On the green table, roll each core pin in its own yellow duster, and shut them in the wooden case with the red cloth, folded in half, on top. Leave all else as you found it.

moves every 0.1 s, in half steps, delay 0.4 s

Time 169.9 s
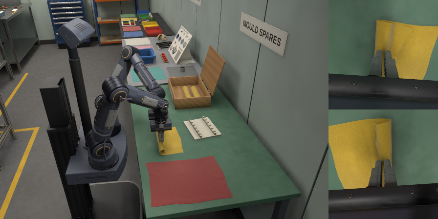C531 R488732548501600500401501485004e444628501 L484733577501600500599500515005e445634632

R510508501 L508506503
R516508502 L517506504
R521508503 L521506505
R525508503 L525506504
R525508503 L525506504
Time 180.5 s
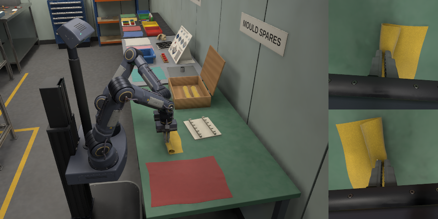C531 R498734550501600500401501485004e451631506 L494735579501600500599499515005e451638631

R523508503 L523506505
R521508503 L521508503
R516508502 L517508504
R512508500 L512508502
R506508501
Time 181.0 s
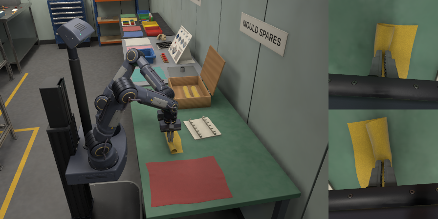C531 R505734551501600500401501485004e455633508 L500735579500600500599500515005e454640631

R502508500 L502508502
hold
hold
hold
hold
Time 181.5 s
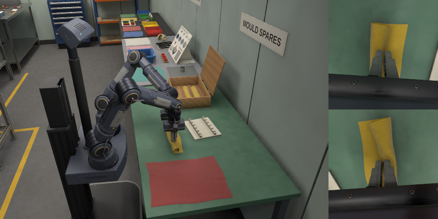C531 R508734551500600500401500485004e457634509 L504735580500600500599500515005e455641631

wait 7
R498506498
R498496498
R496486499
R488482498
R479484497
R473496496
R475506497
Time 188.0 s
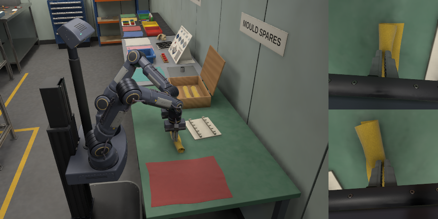C531 R509734551501600500401501485004e458634508 L504732580500600500599500515005e454641631

R510506501 L510508503
R516506502 L519508503
R521508503 L521508503
R523508503 L523508503
R522508501 L521506505
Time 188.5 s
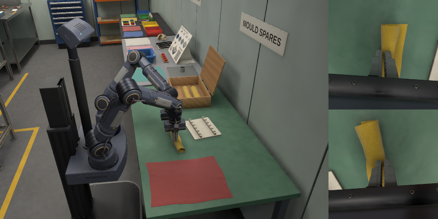C531 R510734551501600500401501485004e458634509 L504734580500600500599500515004e455641630

R522508501 L521506505
R522508501 L521508503
R518508499 L518508501
R514508498 L512508502
R506508497 L506508501
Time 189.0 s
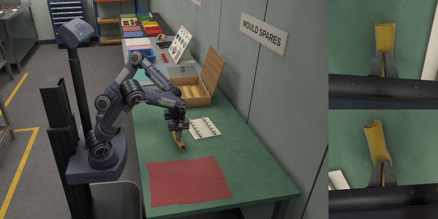C531 R516734553501600500401501485004e462637511 L510734581500600500599500515005e458644630

hold
hold
R500496498
R497486496
R490480497
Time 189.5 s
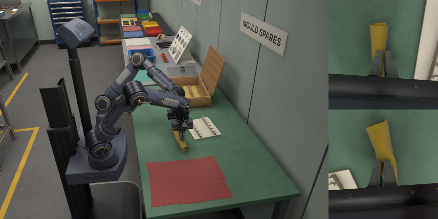C531 R519734553500600500401500485004e464638511 L513734582500600500599500515005e460645630

R479482497
R475494497
R477506497
R486514498
R492518499
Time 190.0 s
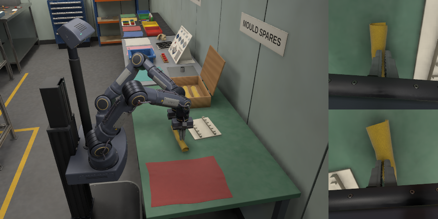C531 R518731553500600500401500485004e462637510 L513734582500600500599500515005e460645630

R498516498
R500510500 L500506500
L500496500
L498486498
R498506498 L490482497
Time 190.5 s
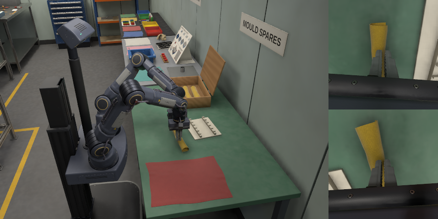C531 R515734552500600500401500485004e461636510 L513734582500600500599500515005e460645630

L479484497
L473494498
L475504496e495496509
L483514496
L494520499
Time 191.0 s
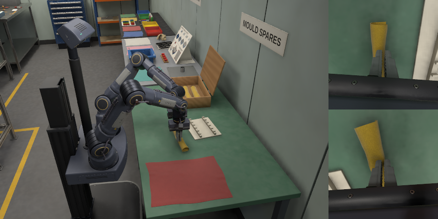C531 R515734552501600501401501485004e461636510 L512732581500600500599500515005e458643630

L498516500
L500510500
R504506499 L504508501
R510506501 L510508503
R518506501 L517508504
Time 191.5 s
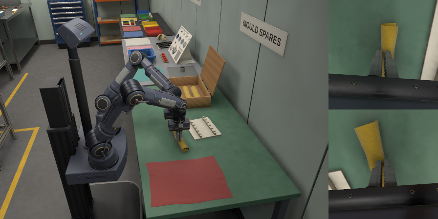C531 R515734552501600501401501485004e461636510 L508734581500600500599500515004e458643631

R523508503 L521508505
R525508503 L525510505
R522508501 L523508505
R522508501 L521508503
R522508501 L521508503
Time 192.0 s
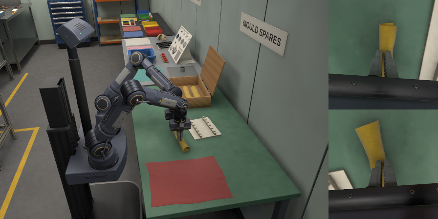C531 R517734553501600501401501485004e463637511 L511734581500600500599500515005e459644630

R518508499 L518508501
R512508498 L512508500
hold
hold
hold
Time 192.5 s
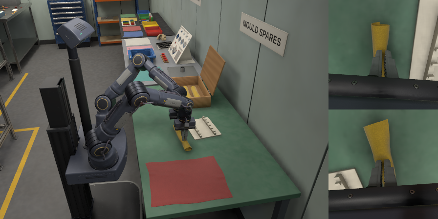C531 R524734554501600501401501485004e467640513 L517734582500600500599500515005e462647630

R499504496
R499500496
R499496496
R500490498
R500474498 L498506500
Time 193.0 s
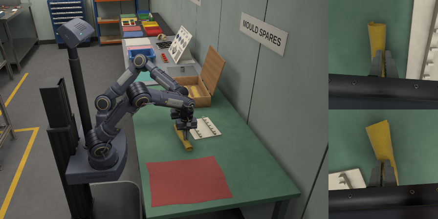C531 R525734554500600500401500485004e468641513 L518734582500600500599500515005e463648629

R499460496500500500506 L498504500
R499462480 L500502500
R500472460500500500513 L500498500
R500474431 L500494500
R500472415500500500505 L498488500
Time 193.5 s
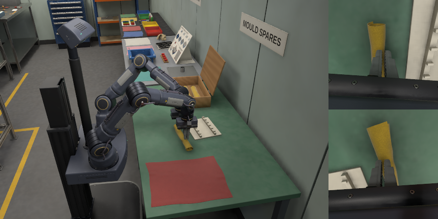C531 R525730553500600500401500485004e466639512 L518734582500600500599500515005e462647629

R499472407 L498474500
R498478405 L498464498500500500507
R496488404 L499472492500498500500
R498494399500500500503 L500486484500496500518
R498498399 L501496476500494500500
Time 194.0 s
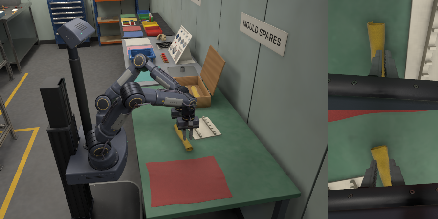C531 R526722536500600500401500485022e460636503 L519732582500600500599500515005e462647629

R496498404 L502496469500494500519
R496498404498500500500 L501496467500494500500
R496498404498500500503 L499496466500494500511
R496500400 L501496465500492500500
R496500402 L501498465500492500509
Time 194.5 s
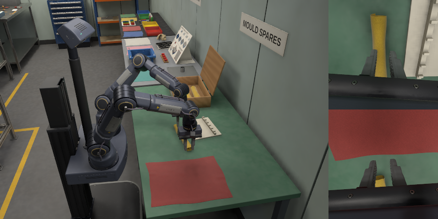C531 R526721511500600501401500485025e454635493 L519728578500600500598500519033e462646626

R498498403 L500498470500494498500
R496498404 L498496474500494498504
R496498404 L499496482
R496500402500500500503 L500498488500496500500
R497500411 L499500494
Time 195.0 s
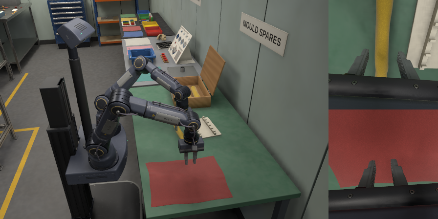C531 R526721485500600500401500485028e451636486 L520727569500600500597500525054e464648620

R497498424
R498498444 L498498502
R497498462
R497498482
hold
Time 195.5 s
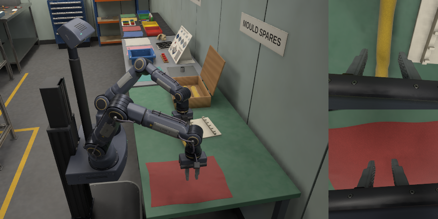C531 R525721464500600501401500485031e452638481 L520727565500600500596500527058e465648618

R498498500
hold
hold
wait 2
R499496504
hold
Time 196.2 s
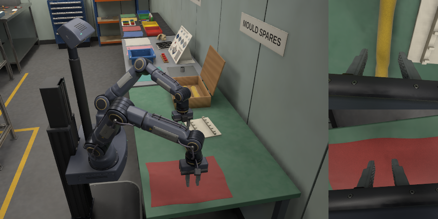C531 R525721457500600500401500485031e453640478 L520727566500600500596500527058e465648618

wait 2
L498510502
L499520504
L499534504
L498540502498500500497
L498540500
L498534502
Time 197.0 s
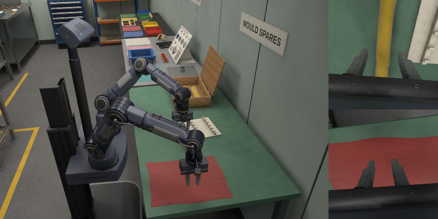C531 R525721457500600500401500485031e453640478 L520728566500600500596500527058e465649618

L496526503
L498518502
hold
L498502500
L498498500500500500460
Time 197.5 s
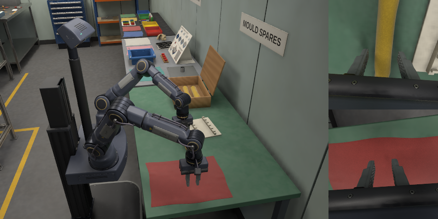C531 R525721457500600500401500485031e453640478 L520738566500600500596500527055e468651618

L496498503500500500460
L498498502500500500460
hold
hold
L498498500500500500460
L498498502500500500470
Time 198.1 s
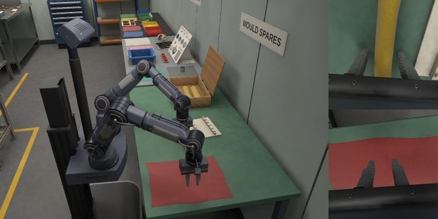C531 R525721457500600500401500485031e453640478 L520740566500600500596500527055e468652617

hold
hold
hold
hold
hold
hold
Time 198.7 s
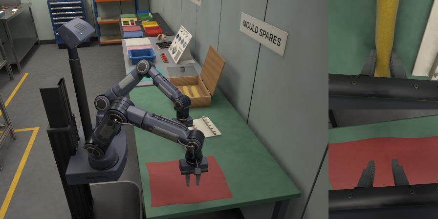C531 R525721457500600500401500485031e453640478 L520740566500600500596500527024e468652617

L496496503
L497476505
L497452508
L497422510500500498500
L497404519
L497404533500502500500
L499418551500502500500
L500440571500504500500
L500454585500506500500
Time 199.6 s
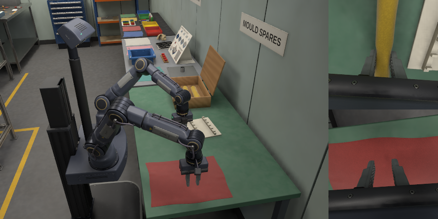C531 R525721457500600500401500485031e453640478 L520729568500600500596500527024e465649619

L500460595500506500500e472490557
Re503498508 L500464597500506500500
L500468599500506500500
L500472599
L501482603500504500500
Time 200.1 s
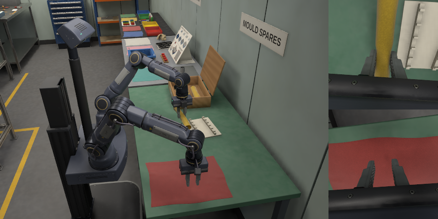C531 R525721457500600500401500485031e453640478 L520713584500600500597500524024e457642628

L502490601500504500500
L503498605500504500500
L503498605502504500500
L503500605
L503500603500504498500
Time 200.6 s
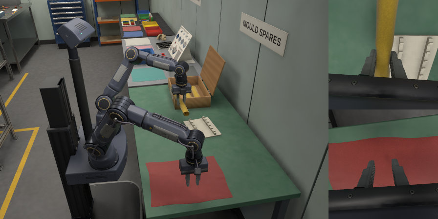C531 R525721457500600500401500485031e453640479 L520707609500600499598500519024e450640640

L501500605500504498500
L503498603500504500500
L502498601
L503500603502504500500
L502500601
